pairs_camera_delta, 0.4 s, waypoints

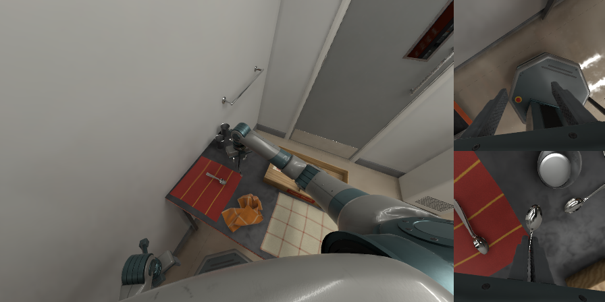R 62 83 867, 0 64 77, 94 -27 22, 5. L -247 507 637, 3 64 77, 79 -49 38, 83. Base. Head -12 50. Camera 1590, 0 -64 -77

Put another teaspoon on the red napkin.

R: position x=-125 y=+29 z=-22 rotation rx=-0.3 ry=-18.7 rz=-22.2 grip=-5 | L: position x=+0 y=+0 z=+0 | base forward=+0 left=+0 turn_left=+0.0
